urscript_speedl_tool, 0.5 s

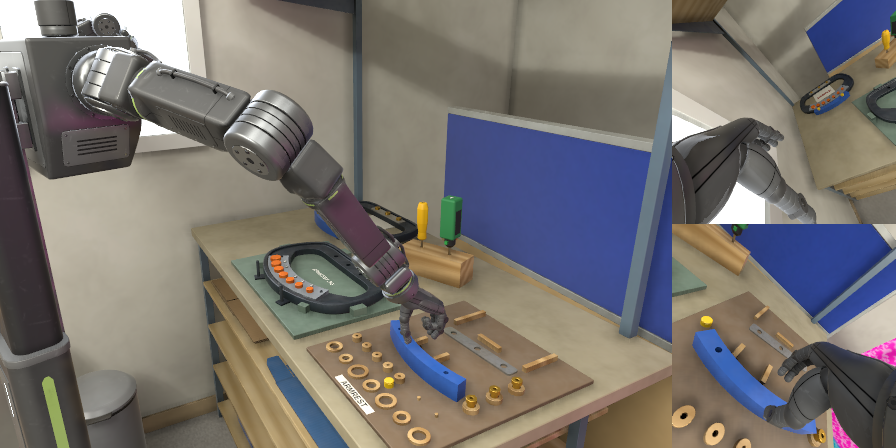R 147 522 850, 0 100 0, 92 0 39, 39, tips 13 13 104, 20 65 105, 6 65 105, -8 34 55, -18 33 50. L -522 120 1528, 1 100 0, -74 1 -67, 81, tips 13 10 103, 18 -89 104, 3 -90 105, -11 -90 102, -24 -88 86. Base. Camera 609, -1 33 94, 100 2 0

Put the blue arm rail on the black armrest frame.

speedl(in_tool([0.002, -0.001, 0.000, 0.00, 0.00, 0.00]), a=5) # right
rq_move(130) # right
set_thumb([0.000, 0.000, 0.000]) # right
set_index([0.000, 0.000, 0.000]) # right
set_middle([0.000, 0.000, 0.000]) # right
set_ring([0.000, 0.000, 0.000]) # right
set_little([0.000, 0.000, 0.000]) # right
speedl(in_tool([0.000, 0.000, 0.000, 0.00, 0.00, 0.00]), a=5) # left
rq_move(0) # left
set_thumb([0.000, 0.000, 0.000]) # left
set_index([0.000, 0.000, 0.000]) # left
set_middle([0.000, 0.000, 0.000]) # left
set_ring([0.000, 0.000, 0.000]) # left
set_little([0.000, 0.000, 0.000]) # left
set_base([0.000, 0.000, 0.000])
